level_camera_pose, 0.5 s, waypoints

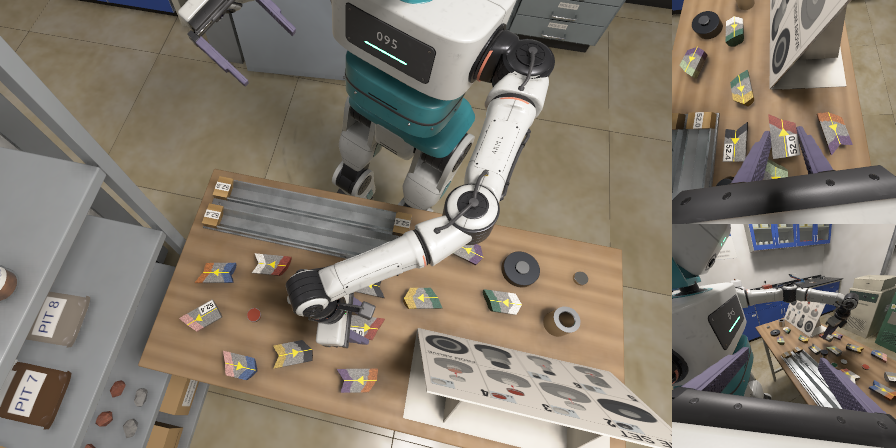R -151 678 659, 72 40 -56, -68 25 -69, 128. L 40 960 173, 39 92 -5, -12 0 -99, 47. Base. Camera 1032, -2 92 39, 100 2 0
R462670415572540444432525431128 L510740293539592495488500401047 B500500500

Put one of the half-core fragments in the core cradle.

L515735302532592479444500417035
